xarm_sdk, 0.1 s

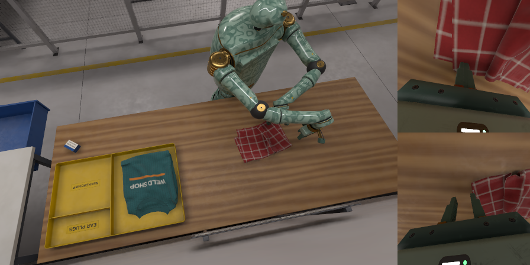R 605 -35 106, 0 1 -100, -25 -97 -1, 31. L 411 -68 17, -1 0 -100, -25 -97 1, 0. Base. Camera 621 -756 1137, -35 24 -91, 61 79 -3
right.set_servo_cartesian([604.6, -35.1, 106.5, -179.4, -0.1, -14.6])
right.set_gripper_position(242)
left.set_servo_cartesian([411.1, -67.5, 16.6, 179.7, 0.5, -14.6])
left.set_gripper_position(0)
base.move(0.0, 0.0, 0.0)

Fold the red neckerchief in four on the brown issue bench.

right.set_servo_cartesian([604.7, -35.2, 106.3, -179.4, -0.1, -14.6])
left.set_servo_cartesian([412.6, -65.6, 13.1, 179.6, 0.4, -14.5])
base.move(-0.1, -0.1, 0.0)
